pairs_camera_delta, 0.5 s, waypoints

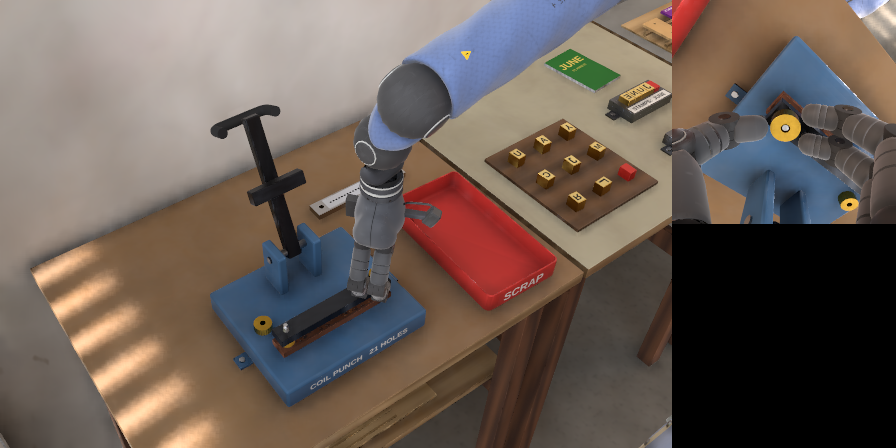R 64 80 1184, 1 72 70, -28 67 -69, 28, tips 0 -26 159, 15 25 160, -15 25 160. Camera 1779, -1 -71 -71

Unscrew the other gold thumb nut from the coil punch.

position x=+0 y=+0 z=-1 rotation rx=+0.8 ry=+38.3 rz=+37.3 thumb thumb_x=+0 thumb_y=-1 thumb_z=-1 index index_x=+0 index_y=+0 index_z=+0 middle middle_x=+0 middle_y=+1 middle_z=+1
